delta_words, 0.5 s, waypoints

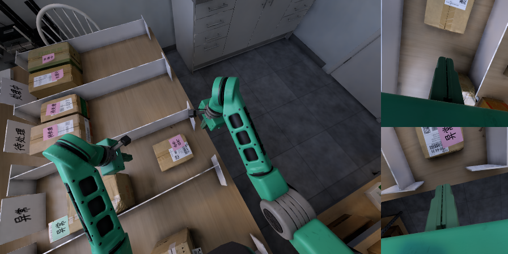R 56 575 222, -21 97 -9, -42 0 91, 0. L -246 575 85, 20 97 9, 41 0 -91, 0. Base. Camera 829, 0 93 36, 100 0 0

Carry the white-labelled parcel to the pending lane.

R right 0 open 1 L up 1 B490515536
